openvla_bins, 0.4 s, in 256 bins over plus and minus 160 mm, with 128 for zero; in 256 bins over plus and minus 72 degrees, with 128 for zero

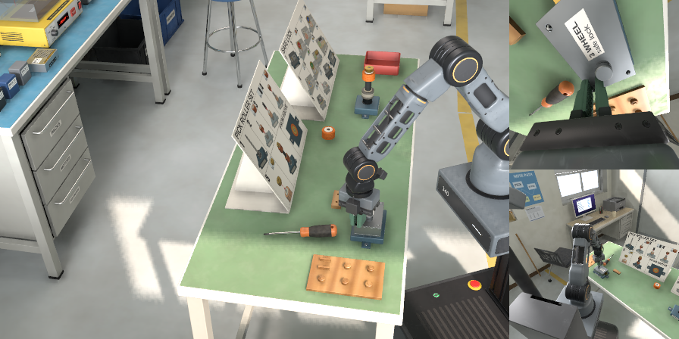R 280 135 1844, 7 78 62, 85 28 -45, 8. Base. Camera 2142, -5 -79 -61

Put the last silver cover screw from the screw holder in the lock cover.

127 128 128 131 161 154 63 128 128 128
